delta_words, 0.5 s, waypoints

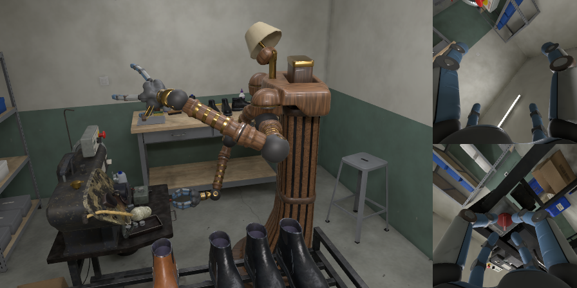R -335 1178 2037, -98 0 -18, 18 0 -98, 50, tips 0 -34 179, 35 0 179, 0 35 179, -35 0 179. L -359 298 1473, -70 0 71, -71 4 -70, 195, tips 0 110 179, 110 0 179, 0 -110 179, -110 0 179. Base. Camera 1823, -1 36 93, 100 4 0

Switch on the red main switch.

R left 24 near 5 tipaway 0 close 17t500510500i491500500m500491500r507500500 L left 1 down 1
